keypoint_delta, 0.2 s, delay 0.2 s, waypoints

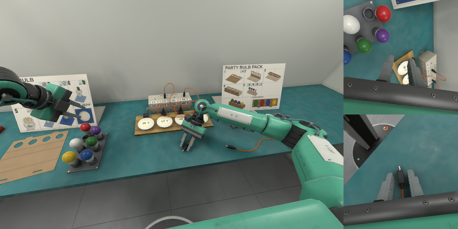R 67 524 339, -37 76 -53, -82 0 58, 28. L -365 321 365, 16 84 52, 31 -54 78, 28. Base. Camera 540, 0 68 74, 100 0 0

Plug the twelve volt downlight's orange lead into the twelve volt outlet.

R500500499477500517522500485 L500500500 B500500500
